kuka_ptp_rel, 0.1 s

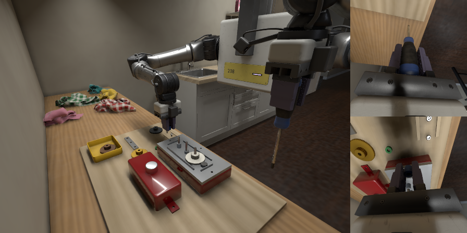R joints 78 35 -94 121 76 -86 -2, 407 -105 107, 0 0 -100, -100 3 0, 17. L joints 94 65 -75 123 102 -105 149, 407 302 317, 0 0 -100, -100 3 0, 29. Torso joints 382. Base. Camera 761 436 427, -53 -75 -40, -80 59 -3

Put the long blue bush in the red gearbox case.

R: PTP_REL {A1 0.62, A2 -2.89, A3 0.79, A4 -1.54, A5 1.06, A6 -0.93, A7 1.17}
R: GRIP(0.0)
L: PTP_REL {A1 -0.01, A2 -0.02, A3 0.00, A4 0.05, A5 0.02, A6 0.03, A7 0.07}
L: GRIP(0.3)
